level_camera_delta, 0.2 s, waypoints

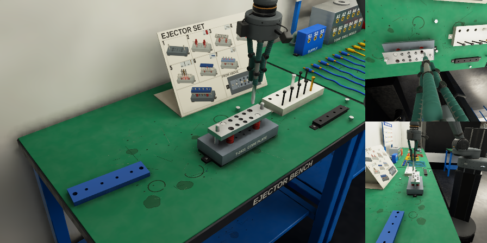R 221 519 1001, 0 100 1, 20 -1 98, 15. Base. Camera 722, 0 56 83, 100 0 0

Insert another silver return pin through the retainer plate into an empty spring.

R468494456499501500493 B500500500
